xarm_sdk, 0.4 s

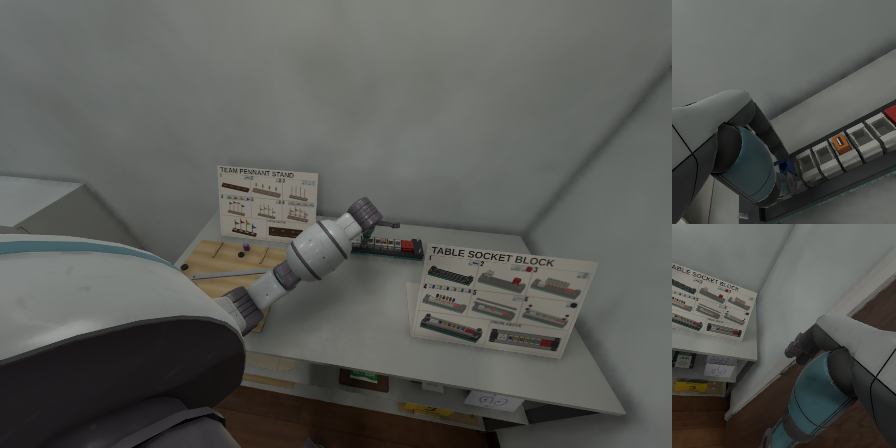R 151 -499 588, 0 0 -100, 100 0 0, 119, tips 21 -14 152, 30 130 154, 6 130 154. L 689 292 71, 1 0 -100, -87 -50 -1, 6, tips 21 -41 153, 23 -78 155, 9 -56 78. Base. Head 34 44. Camera 123 46 731, 59 40 -70, 56 -83 0
right.set_servo_cartesian([150.8, -498.5, 588.3, -179.9, 0.1, 90.0])
right.set_gripper_position(850)
right.move_thumb(21.3, -13.7, 151.9)
right.move_index(29.9, 129.7, 153.6)
right.move_middle(5.8, 130.3, 154.5)
left.set_servo_cartesian([689.4, 292.4, 71.0, -179.3, -0.3, -60.2])
left.set_gripper_position(46)
left.move_thumb(21.4, -40.5, 152.7)
left.move_index(23.5, -78.5, 154.6)
left.move_middle(8.9, -56.3, 78.1)
base.move(0.0, 0.0, 0.0)
head.move(34.3, 44.2)

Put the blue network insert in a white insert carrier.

right.move_thumb(21.2, -13.5, 151.9)
right.move_index(30.0, 129.5, 153.6)
right.move_middle(5.7, 130.2, 154.5)
left.set_servo_cartesian([668.1, 299.5, 98.5, -179.8, -0.2, -69.0])
left.set_gripper_position(122)
left.move_thumb(21.4, -32.4, 152.8)
left.move_index(22.5, -84.6, 154.6)
left.move_middle(8.9, -55.5, 85.5)
